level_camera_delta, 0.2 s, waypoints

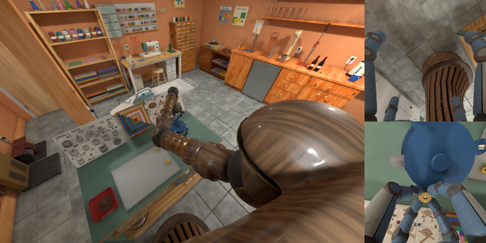R -68 782 789, 0 100 0, -100 0 -6, 21, tips 0 -20 178, 20 -1 178, 0 20 178, -20 0 178. L -464 924 -399, 0 100 0, -76 0 65, 195, tips 0 110 179, 110 0 179, 0 -110 179, -110 0 179. Base. Head -36 46. Camera 1791, 0 72 70, 100 0 0

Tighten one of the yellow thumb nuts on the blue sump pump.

R499499500500549500486t500509495i485500492m500489494r513499493 L499501499500501499500 B500500500
